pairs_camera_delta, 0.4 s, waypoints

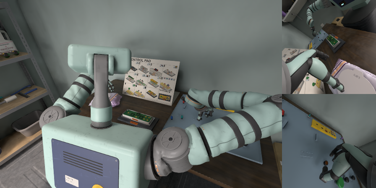R 340 133 761, 8 85 52, 92 -27 29, 23, tips 13 15 91, 14 64 91, 6 37 62. L -240 -34 991, 9 85 51, -88 -17 45, 81, tips 13 10 103, 18 -89 104, 3 -90 105. Base. Camera 1342, -9 -85 -52

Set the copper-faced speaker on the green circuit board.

R: position x=+33 y=+30 z=+8 rotation rx=+0.1 ry=+3.1 rz=+1.4 grip=-1 thumb thumb_x=+0 thumb_y=+0 thumb_z=+0 index index_x=+0 index_y=+0 index_z=+0 middle middle_x=+0 middle_y=+0 middle_z=-1 | L: position x=+0 y=+0 z=+0 rotation rx=+0.0 ry=+0.0 rz=+0.0 | base forward=+0 left=+0 turn_left=+0.0
